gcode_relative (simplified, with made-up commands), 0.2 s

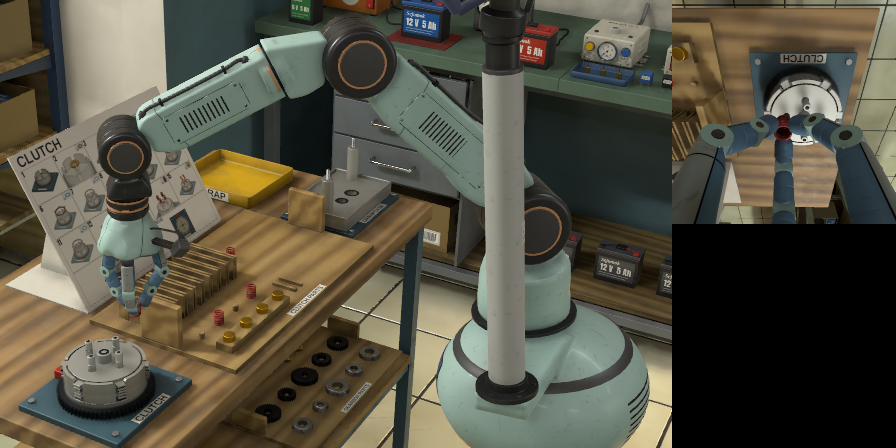R 450 367 173, 0 -1 -100, 50 87 -1, 12, tips 0 -15 147, 12 7 147, -12 7 146. Base. Camera -476 1502 1049, 41 -79 -46, -88 -47 3

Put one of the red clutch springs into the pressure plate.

G91 G1 X18.9 Y35.7 Z-6.4 A0.4 B0.0 C-3.1 S0.0
